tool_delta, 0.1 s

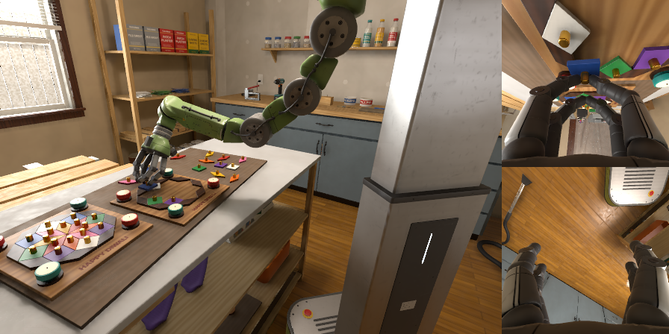R 773 294 1108, 0 100 0, -98 0 -20, 126, tips 18 -74 147, 18 74 147, -18 74 147, -18 -74 147. L -340 361 771, -30 81 -50, 86 0 -51, 8, tips 19 11 146, 18 -13 146, -18 -4 146, -18 7 146. Base. Camera 442, 1 37 93, 100 -2 0

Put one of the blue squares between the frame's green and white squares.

R500500500 L501504514498500498492t500492497i500512495m500511494r500489495 B500500500
